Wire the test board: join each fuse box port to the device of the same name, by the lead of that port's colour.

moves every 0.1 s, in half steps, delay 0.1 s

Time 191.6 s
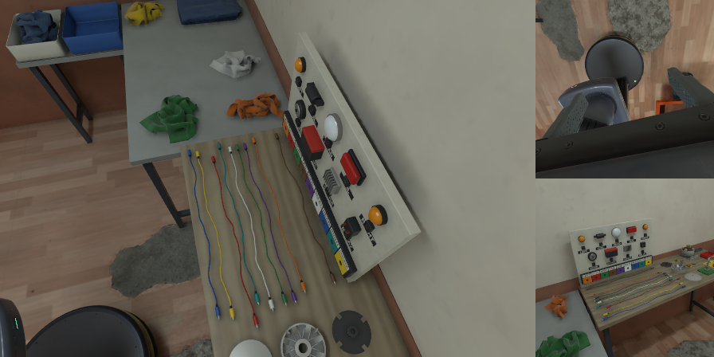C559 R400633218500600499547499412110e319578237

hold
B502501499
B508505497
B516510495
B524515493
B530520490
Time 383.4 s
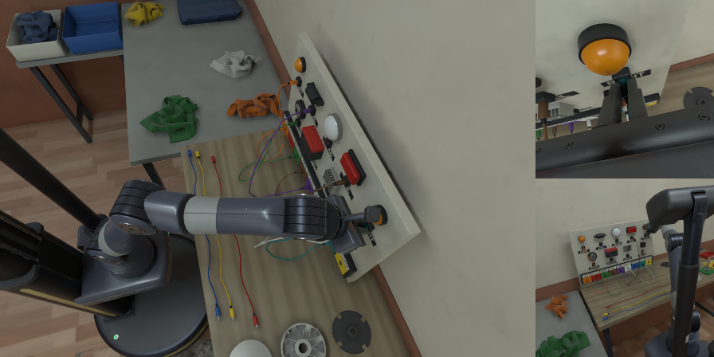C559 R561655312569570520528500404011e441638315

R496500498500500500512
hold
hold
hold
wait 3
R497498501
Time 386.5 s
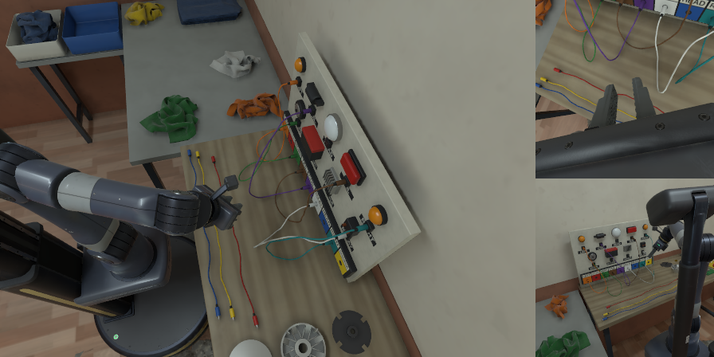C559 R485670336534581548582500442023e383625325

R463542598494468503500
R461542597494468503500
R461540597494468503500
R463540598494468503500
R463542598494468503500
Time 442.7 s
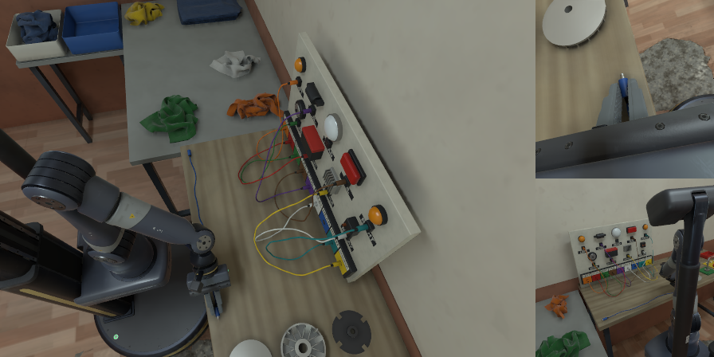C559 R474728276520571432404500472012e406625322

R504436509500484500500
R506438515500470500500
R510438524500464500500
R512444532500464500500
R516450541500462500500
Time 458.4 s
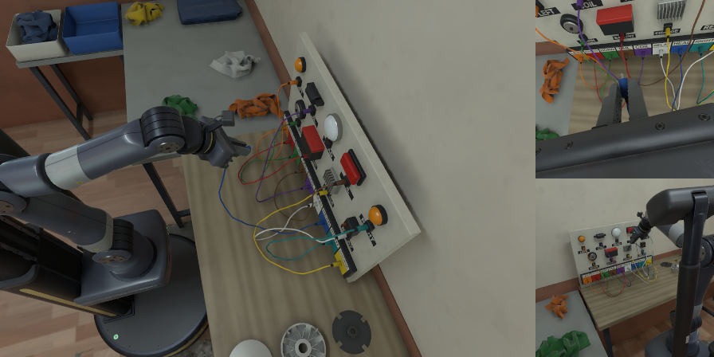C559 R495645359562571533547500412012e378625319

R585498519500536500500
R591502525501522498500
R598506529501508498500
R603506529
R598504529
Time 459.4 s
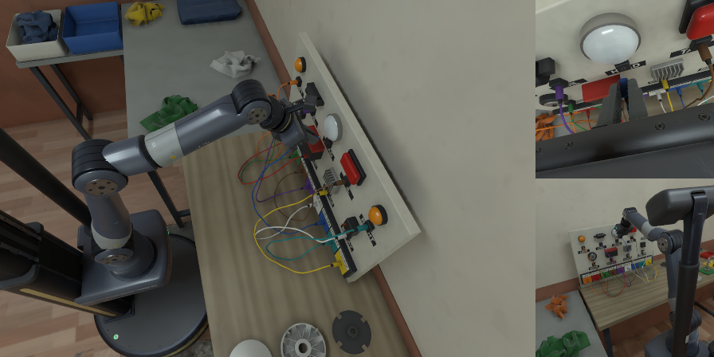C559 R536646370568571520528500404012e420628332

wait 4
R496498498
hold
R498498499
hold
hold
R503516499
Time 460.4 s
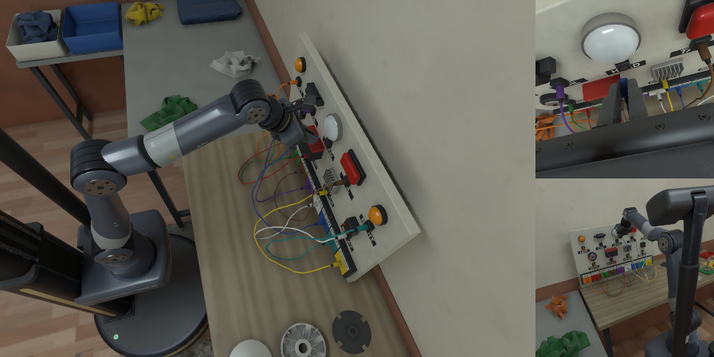C559 R536646369568571520528500404012e420628332

R508532502
R512538502501500498500
R512534502
R514524503
R518512505
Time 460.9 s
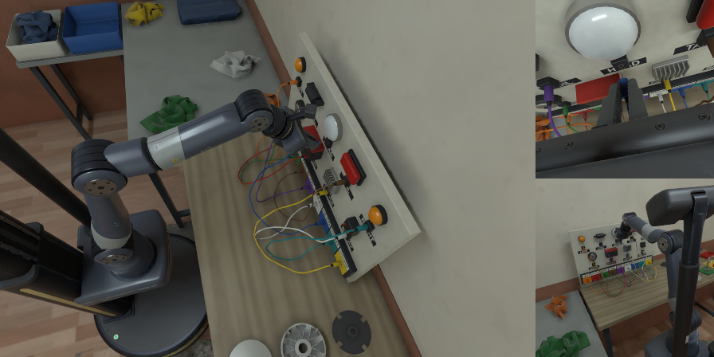C559 R538653370568570520529500404012e420628332

R518502505
R514498503
R512500502
R512498502
R514498503
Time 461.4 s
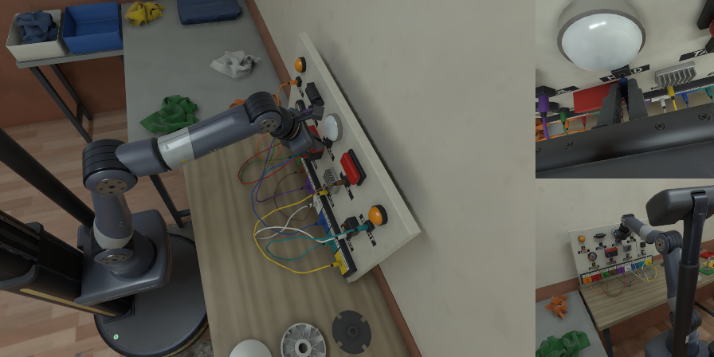C559 R543655372568570520529500404012e424630333

R518500505
R520500504
R522500505
hold
hold
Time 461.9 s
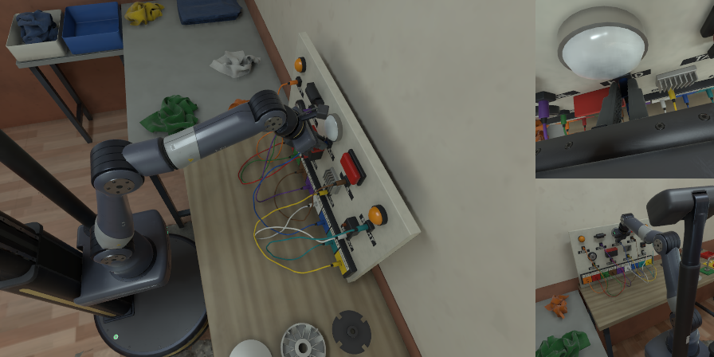C559 R544655372567571520529500404012e428631335

R506500501
R496500498
R495500497
hold
hold
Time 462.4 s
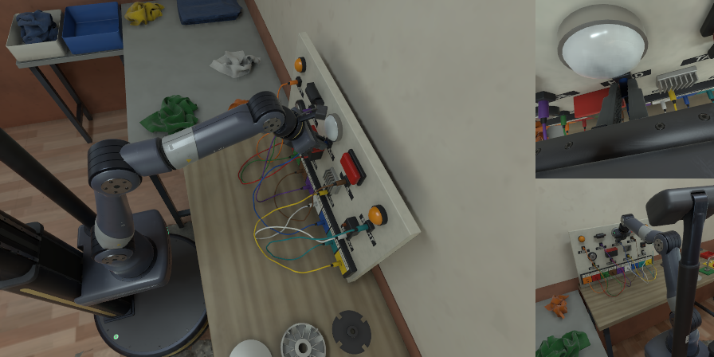C559 R544655372569570520529500404012e426630334

hold
R496498498500502500511
hold
R496498498500500500500
hold
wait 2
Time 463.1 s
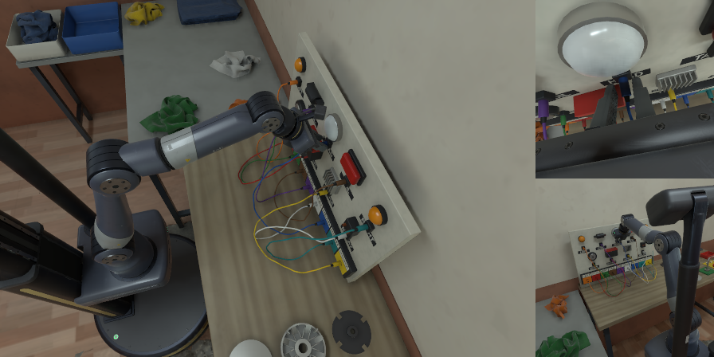C559 R544655372569570520528500404023e425630334

R477488492
R454476484
R428468477
R414470474
R403470470
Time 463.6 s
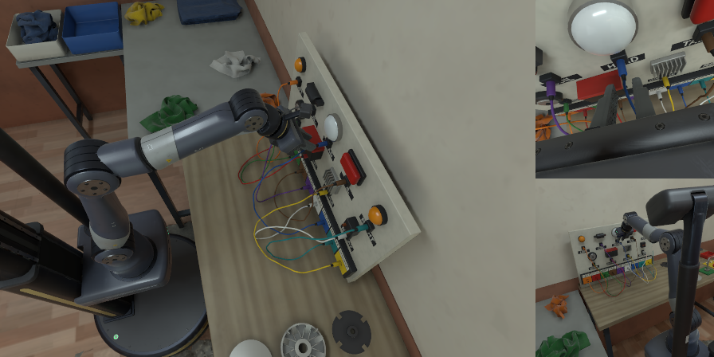C559 R533650369569570520528500404023e417627331

R401476469500500500540
R401478469500500500540
R401480469499500502540
R401482469499500502538
R401482469
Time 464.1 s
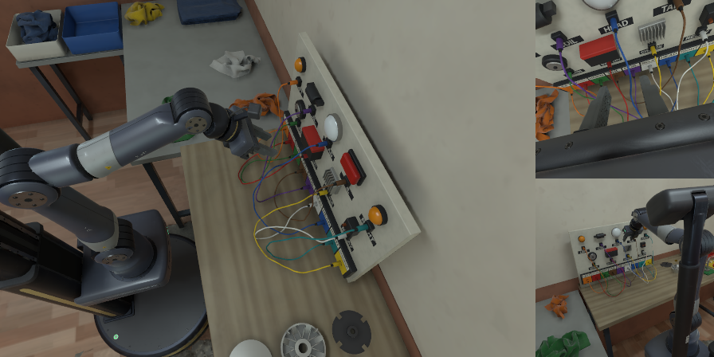C559 R506644361569569520528500404046e392624322

R401482469
R406484472
R422486476
R442488482
R469494490
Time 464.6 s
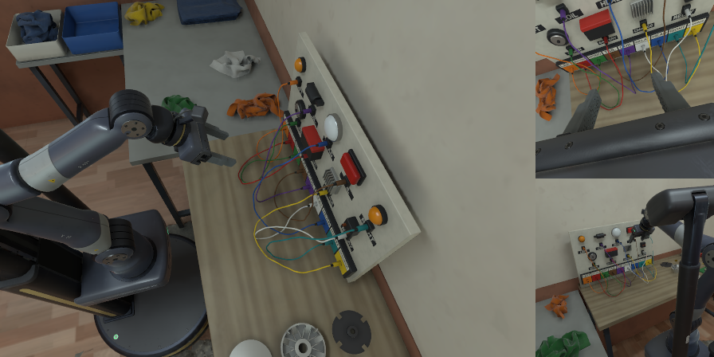C559 R482640354569569520528500404070e370628313

hold
hold
hold
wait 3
R503500499
hold
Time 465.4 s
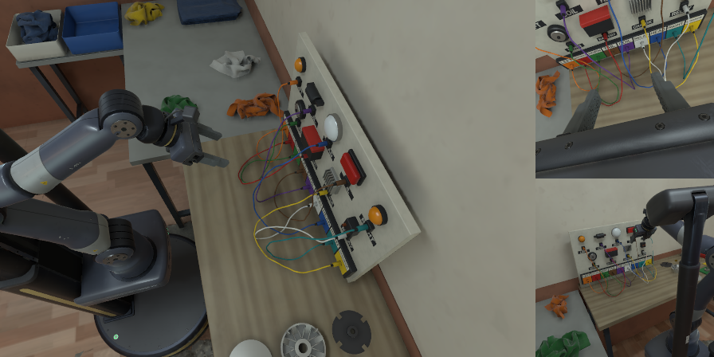C559 R480640353569570520528500404070e367629312

hold
hold
hold
hold
hold
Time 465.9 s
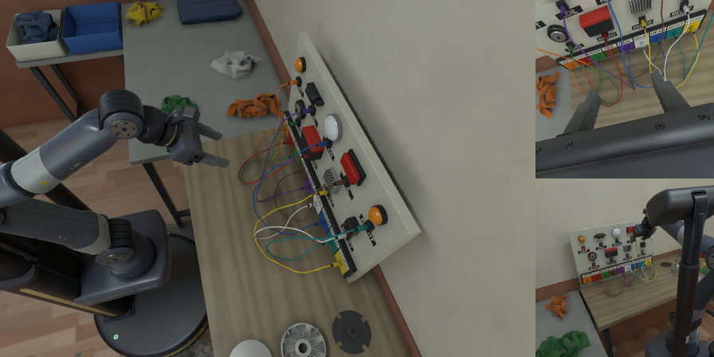C559 R480640353569570520528500404070e367629312

hold
hold
hold
hold
hold
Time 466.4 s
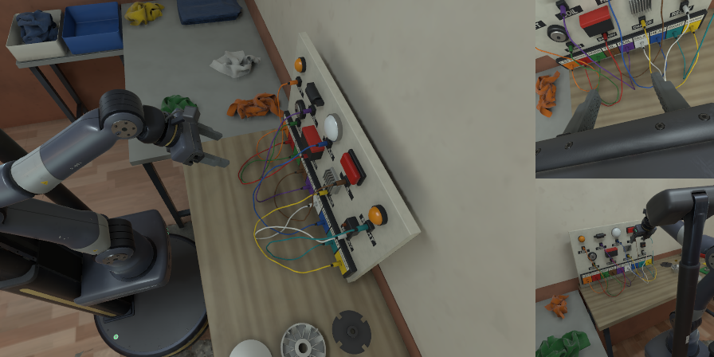C559 R480640353569570520528500404070e367629312

done
